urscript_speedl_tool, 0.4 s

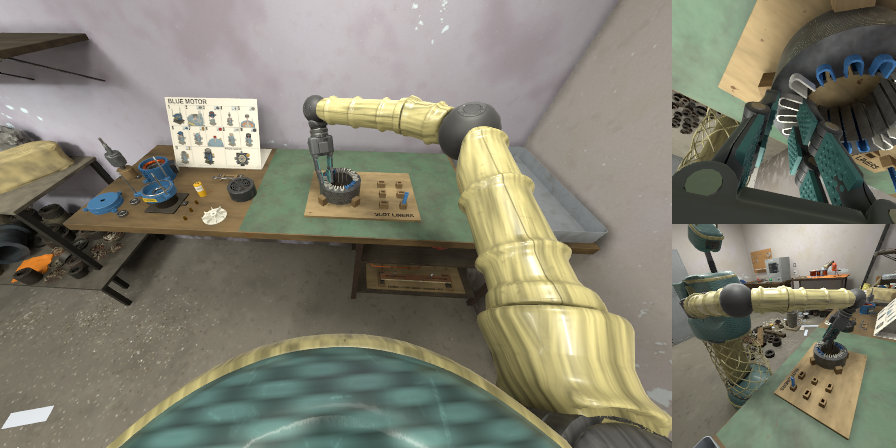R -40 504 699, 12 91 -40, 96 0 29, 21. Base. Camera 619, 0 74 68, 100 0 0

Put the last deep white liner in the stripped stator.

speedl(in_tool([0.001, 0.001, 0.002, 0.00, 0.00, 0.00]), a=5)
rq_move(179)
set_base([0.000, 0.000, 0.000])
